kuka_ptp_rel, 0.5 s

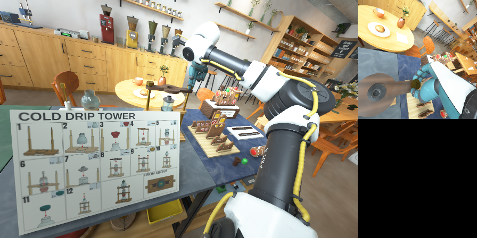R joints 24 120 92 84 -85 71, 432 -635 1069, -1 -1 -100, 34 -94 0, 21, tips 15 29 124, 24 65 125, 7 66 125, -10 41 59, -21 40 53. Torso joints 138. Base. Head -57 23. Camera 178 -83 1239, 37 -77 -51, -81 -54 23

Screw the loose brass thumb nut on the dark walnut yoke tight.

PTP_REL {A1 -28.91, A2 18.19, A3 -24.38, A4 23.32, A5 -14.27, A6 36.53}
GRIP(6.4)
SET_middle({middle_x -0.6, middle_y 1.2, middle_z -0.2})
SET_ring({ring_x -0.9, ring_y 1.0, ring_z -1.2})
SET_little({little_x -0.7, little_y 1.9, little_z -2.3})
